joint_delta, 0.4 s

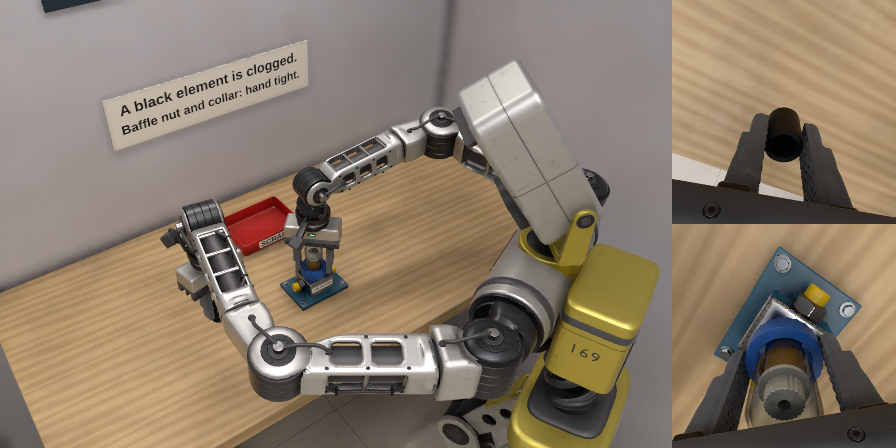R joints 98 6 -103 71 -79 81 128, 492 14 66, 0 0 -100, 91 42 0, 54. L joints 92 40 -80 72 88 -101 21, 540 262 137, 0 0 -100, -19 -98 0, 25. Torso joints 365. Base. Camera -87 854 1047, 40 -65 -65, -85 -53 1

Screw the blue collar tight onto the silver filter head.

R500500500499501501511520 L501500500500500499500494 B500500500
